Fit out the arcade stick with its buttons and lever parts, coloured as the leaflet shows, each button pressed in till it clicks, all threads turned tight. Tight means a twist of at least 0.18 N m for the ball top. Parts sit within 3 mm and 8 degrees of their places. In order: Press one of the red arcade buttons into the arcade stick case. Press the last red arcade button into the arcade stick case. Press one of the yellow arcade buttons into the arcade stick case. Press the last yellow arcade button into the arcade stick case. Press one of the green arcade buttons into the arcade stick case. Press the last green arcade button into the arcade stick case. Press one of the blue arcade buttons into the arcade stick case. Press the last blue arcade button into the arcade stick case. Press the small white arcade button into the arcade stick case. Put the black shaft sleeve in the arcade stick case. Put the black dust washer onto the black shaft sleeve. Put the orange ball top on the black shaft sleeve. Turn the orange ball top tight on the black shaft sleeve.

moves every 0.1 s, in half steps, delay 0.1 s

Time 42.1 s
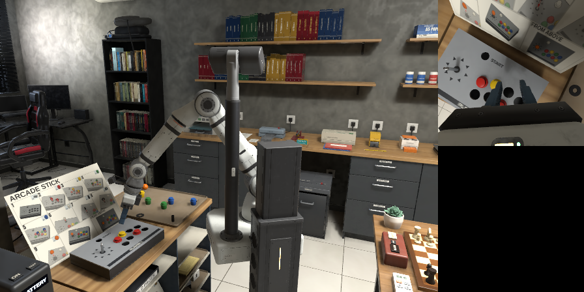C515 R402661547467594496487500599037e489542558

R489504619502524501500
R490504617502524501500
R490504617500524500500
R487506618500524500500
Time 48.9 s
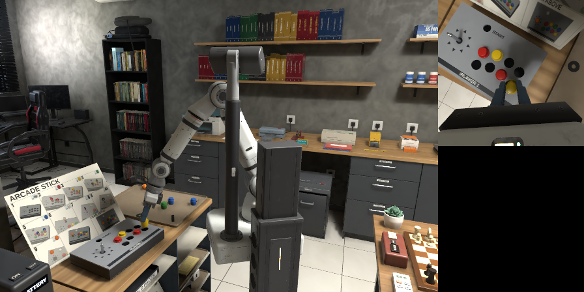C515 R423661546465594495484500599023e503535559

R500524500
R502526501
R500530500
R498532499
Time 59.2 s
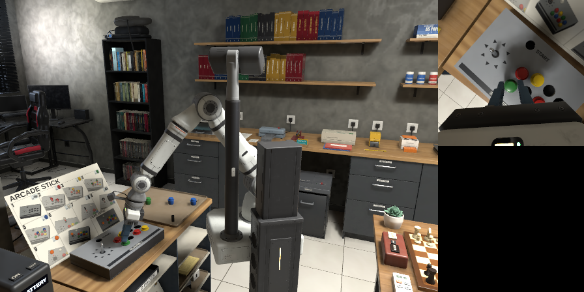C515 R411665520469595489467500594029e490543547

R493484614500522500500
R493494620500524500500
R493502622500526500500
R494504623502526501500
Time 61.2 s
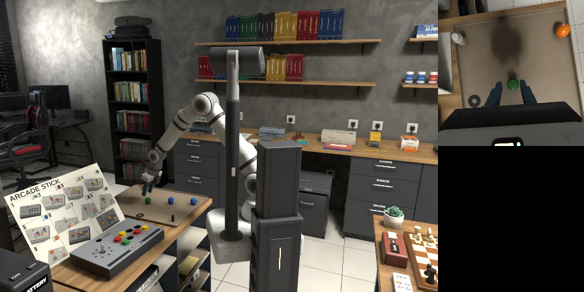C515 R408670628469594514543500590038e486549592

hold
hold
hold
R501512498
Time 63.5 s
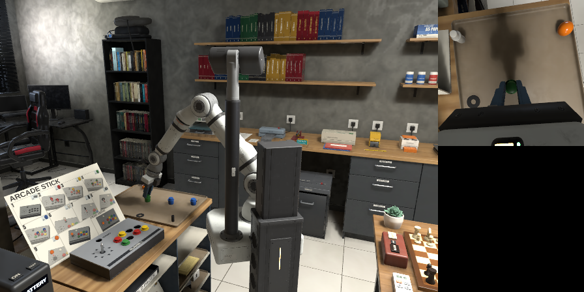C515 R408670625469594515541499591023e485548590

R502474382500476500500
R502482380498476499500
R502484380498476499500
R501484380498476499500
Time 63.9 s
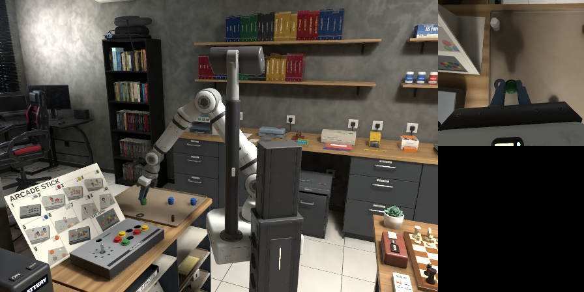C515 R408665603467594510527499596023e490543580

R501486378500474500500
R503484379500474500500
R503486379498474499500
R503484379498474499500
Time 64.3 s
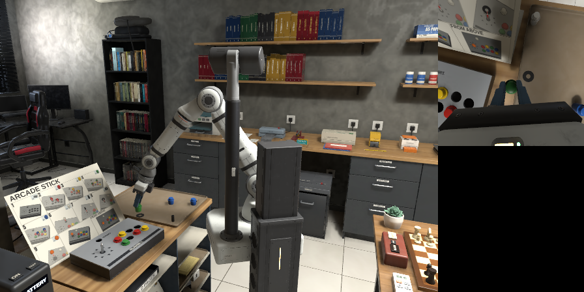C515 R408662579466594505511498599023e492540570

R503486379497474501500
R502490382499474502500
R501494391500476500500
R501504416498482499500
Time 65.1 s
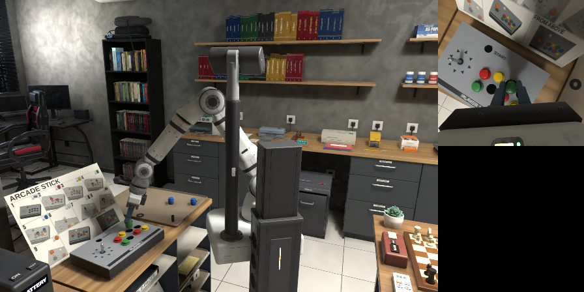C515 R408661543466594495484499599023e493540557

hold
hold
R497506501
R497516501
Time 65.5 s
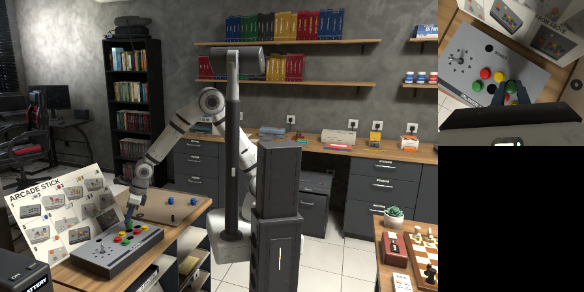C515 R408661543466594495484499599023e493540557

R497522501
R500526500
R502528501
R500530500
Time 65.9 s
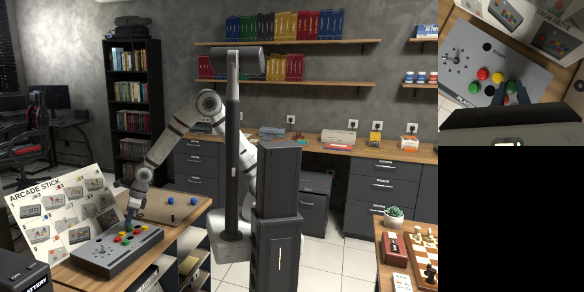C515 R408665543466594495484499599023e490542556

R500530500
R498526499
R497518501
R496516501499500497500
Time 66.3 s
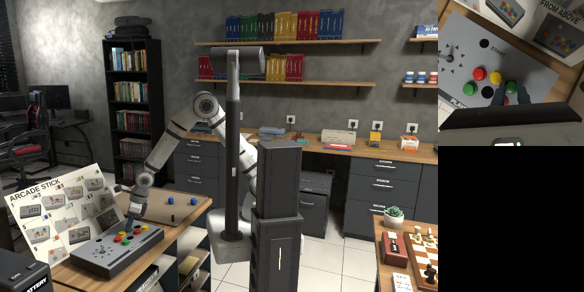C515 R408670543466594495484499599023e487544556

R497506501
R499494502
R499492502
hold
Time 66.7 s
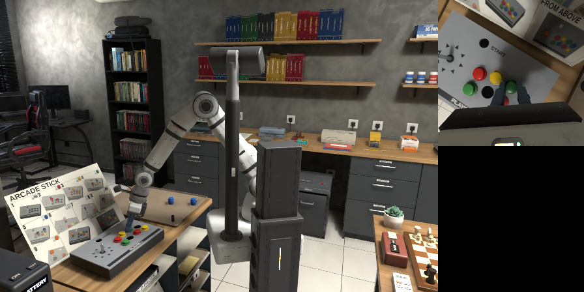C515 R408670543467594495484500599023e487544556

hold
R499492502499500502510
R499492502499500502506
hold
hold
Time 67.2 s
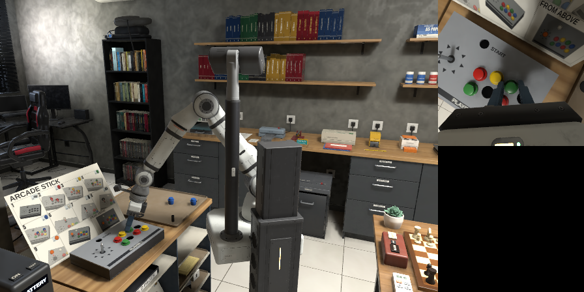C515 R408669543466594494484500599033e487544556

R502490501
R501474503
R507462523500504500509
R519464557501512498500
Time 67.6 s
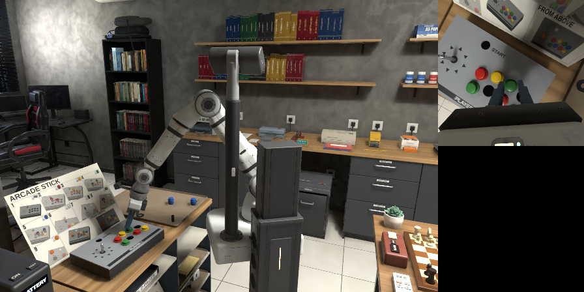C515 R408666543466594494484500599029e489542556

R529476588501518498500
R532488604501522498500
R533500608500524500500
R534504611500524500500
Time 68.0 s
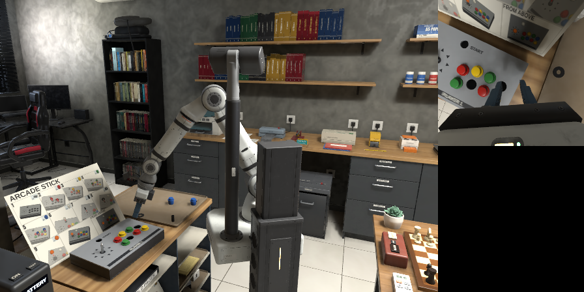C515 R414661560467594499496500600038e496538562

R536506611503524499500
R534506611503526499500
R534506611501528498500
R534506611501528498500
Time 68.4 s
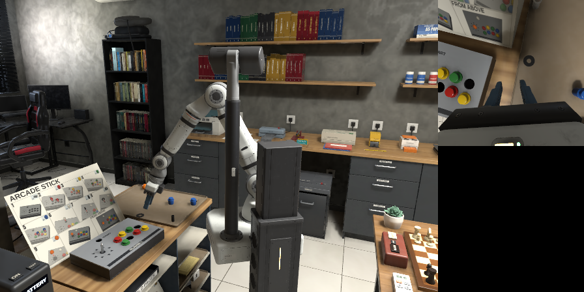C515 R421663582467594505514500599038e499536570

R534506613501528498500
R534506611502528501500
R536508611500528500500
R536508611501528498500
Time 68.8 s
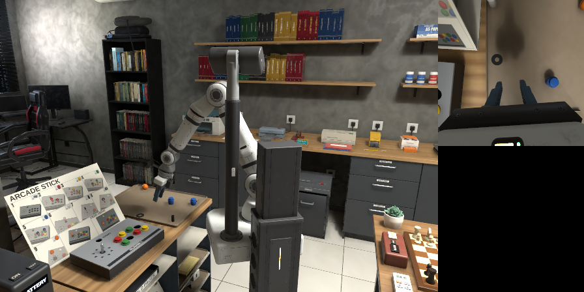C515 R428664601469595510530500595038e502536578

R535512609501526498500
R533518602503526499500
R527526583503520499500
R517530556502514501500
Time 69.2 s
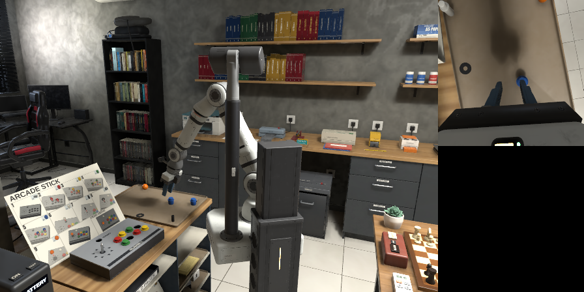C515 R436667624472595516549500587038e502537587

R507526528500506500500
R503514510
hold
hold
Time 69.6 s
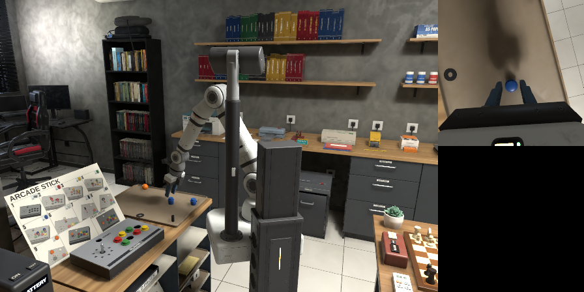C515 R437671629473595517552500585038e500540591

hold
R500510500
R500520500500498500500
R503524499
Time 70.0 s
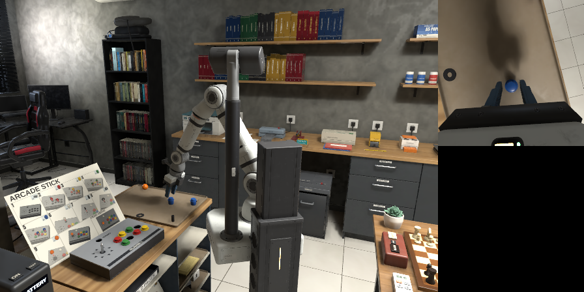C515 R438672629473595517552500585038e499540592

R500520500502498501500
hold
R500504500
hold
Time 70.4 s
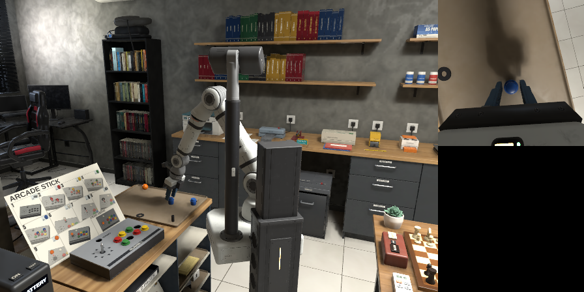C515 R437676629473595517551499586038e497542593

R500500500500500500462
hold
hold
hold
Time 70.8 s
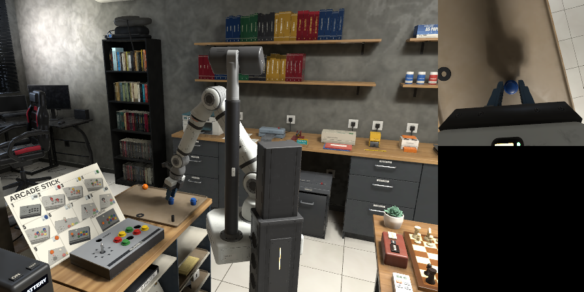C515 R437676629473595517551499586027e497542593

hold
hold
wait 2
R499482496500498500500
R499466485500496500500
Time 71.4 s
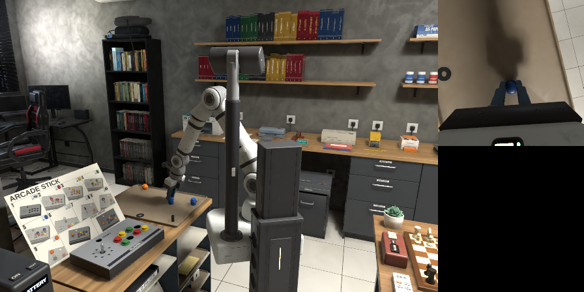C515 R438676629473595517551499586023e497542593

R490454454500490500500
R483458425499482497500
R476466401499478497500
R476474390500474500500
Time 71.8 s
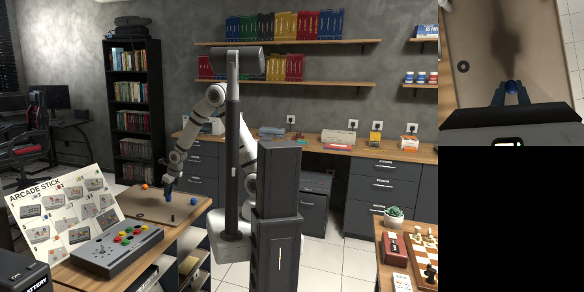C515 R435667619472595515543499590023e501538587

R473480385499472502500
R473482387499472502500
R473484387498472499500
R473484385498472499500
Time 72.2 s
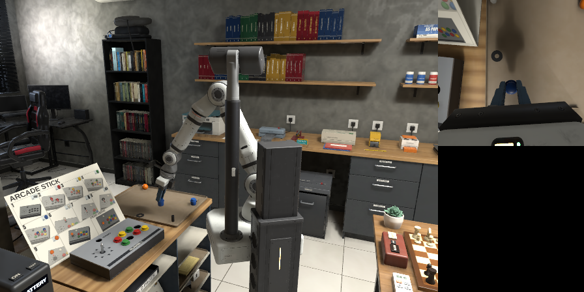C515 R429663597469595510526499596023e503535577

R474484384498472499500
R473484385498472499500
R473482385497472501500
R473482385497474501500
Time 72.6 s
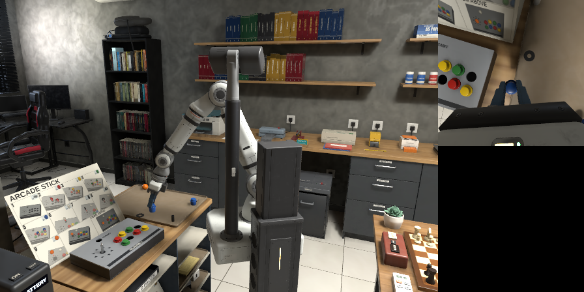C515 R424660575469595503507499600023e503534569

R475482386499474502500
R475484386500474500500
R473486385498474499500
R473488387498476499500
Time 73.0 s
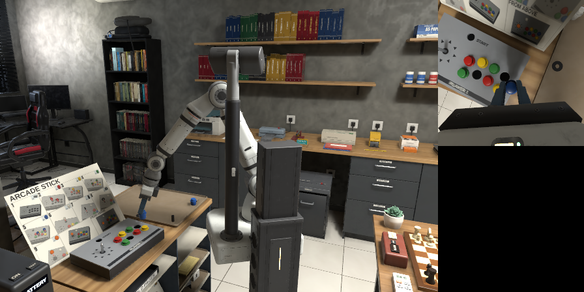C515 R419657555468595499492499600023e502535562

R473498392497478501500
R479508400499480502500
R484522429500486500500
R490528461500492500500
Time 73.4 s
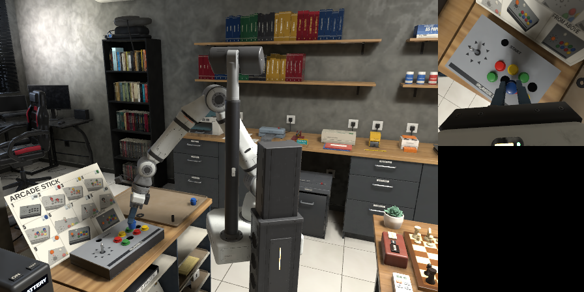C515 R413657532469595493475499597023e498538554

R496522486
hold
hold
hold
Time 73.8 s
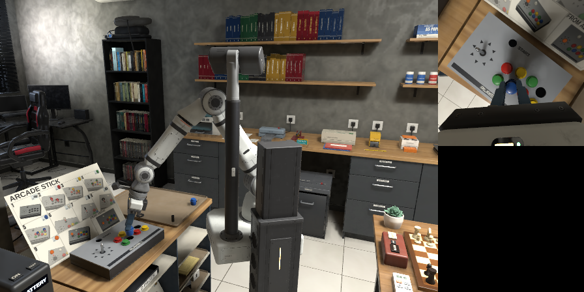C515 R412660529469595492473499596023e495540551

hold
R499510502498500499500
R497520501497500501500
R497526501
R500526500
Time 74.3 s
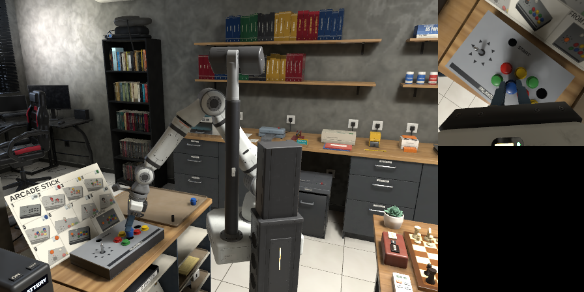C515 R412663529468594491473500596023e493541551

R502528501
R500530500
R498528499
R498526499
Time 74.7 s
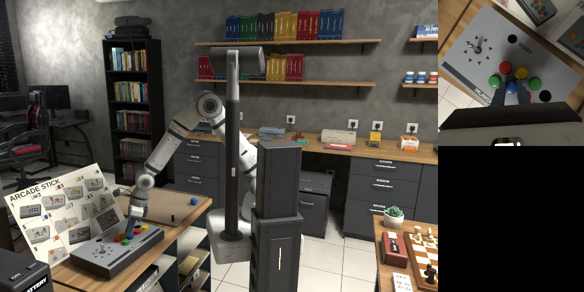C515 R412668529468594491473500596023e490543551

R498520499
hold
R499506502
R501494503
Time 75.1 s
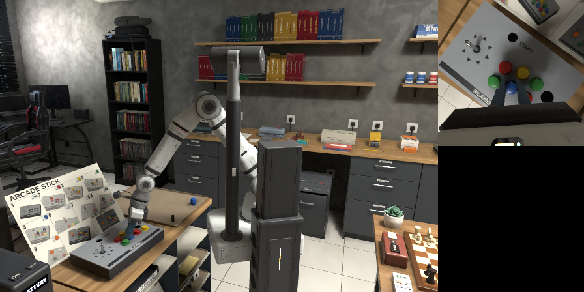C515 R412670529468594491473500596022e488544550

R501492503
hold
hold
R501492503500500500510
R501492503500500500506
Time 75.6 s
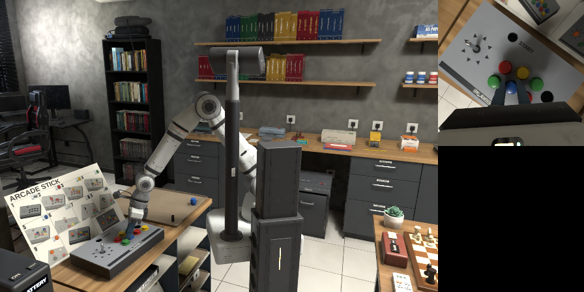C515 R412670529468594491473500596022e489544550

hold
hold
R500490500
R503472505
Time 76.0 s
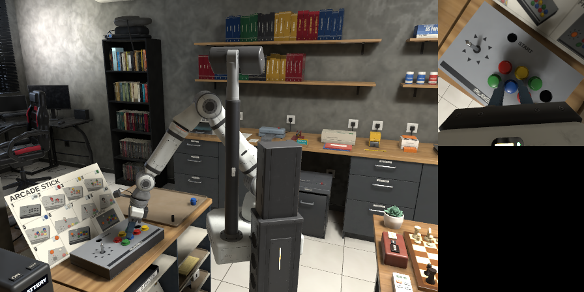C515 R412669529468594491473500596028e489543550

R514460526500504500509
R532464561501512498500
R547476592501518498500
R555490605501520498500
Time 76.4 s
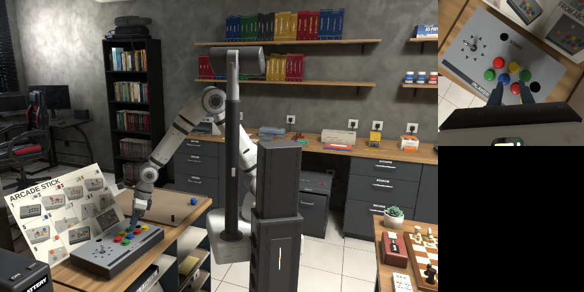C515 R416662537468595493478500598037e495539554

R556500608501522498500
R556504610501524498500
R557506612501526498500
R559506613501528498500
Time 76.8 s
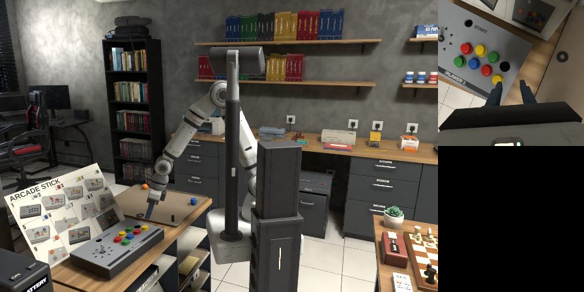C515 R428662558468595497493501600037e504534562

R560506611503530499500
R558506610503530499500
R558506610501532498500
R557506612501534498500
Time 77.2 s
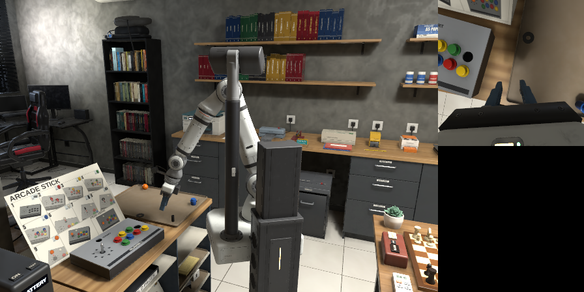C515 R439663576469595503511500599037e511532569

R558506615501534498500
R559506613501534498500
R559508613501536498500
R559508613503538499500
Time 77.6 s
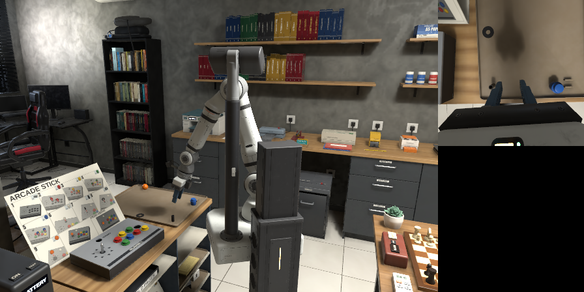C515 R452664600472595510536501593037e516530575

R559512613503536499500
R556516608501534498500
R548524590501528498500
R532530561501518498500
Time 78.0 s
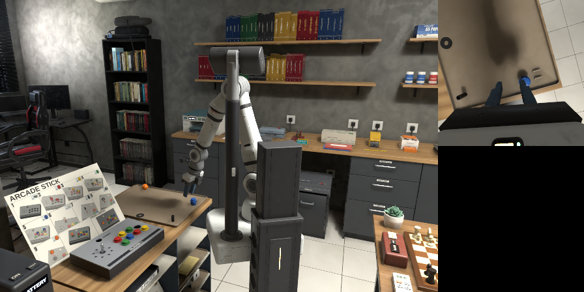C515 R464667621476596516557500582037e517531582

R516528533
R508516515
R503504505502502501500
hold
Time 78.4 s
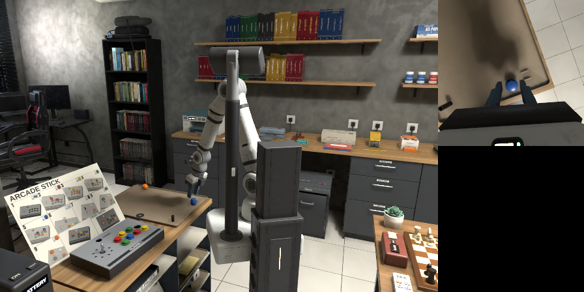C515 R467671627477596518561500579037e515533588

hold
R499500502
R499502502
R499512502
